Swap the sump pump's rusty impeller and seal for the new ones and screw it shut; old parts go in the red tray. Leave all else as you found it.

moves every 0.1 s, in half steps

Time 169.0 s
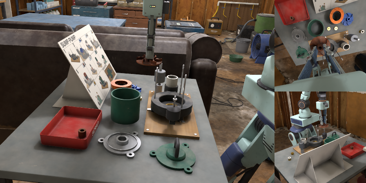C524 R510556466501600500509500600025e581451430

R408552470
R407552469e416554473
R407552469
R408550470
R405550470
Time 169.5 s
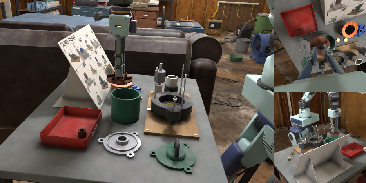C524 R485571458501600500509500600025e557466424

R406550472
R407552469
R408552470
R409550472
R419544474
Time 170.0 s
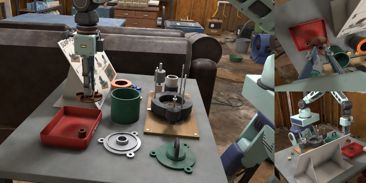C524 R460585450501600500509500600025e539488426

R437532479
R454522485
R476508495
R493500498
hold
